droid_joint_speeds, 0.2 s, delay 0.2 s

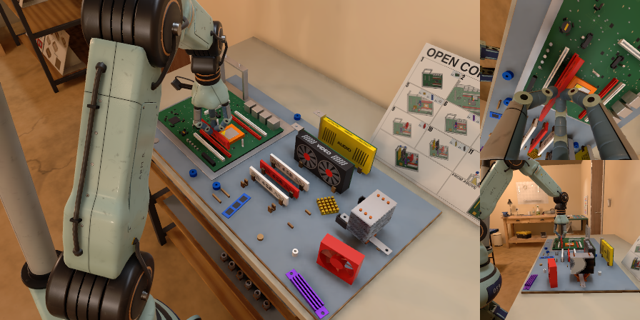R joints -39 20 99 -8 53 43, 372 302 81, 0 0 -100, 100 0 0, 3, tips 0 -12 147, 5 5 146, -6 5 144. Torso joints 208. Base. Camera -29 -344 726, 42 56 -71, 78 -63 -4

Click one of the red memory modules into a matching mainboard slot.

[0.00, 0.03, 0.02, 0.00, -0.05, 0.01, 0.98, 0.000, 0.000, 0.000, 0.000, 0.000, 0.000, 0.000, 0.000, 0.000, 0.000, 0.000, 0.000, 0.00]
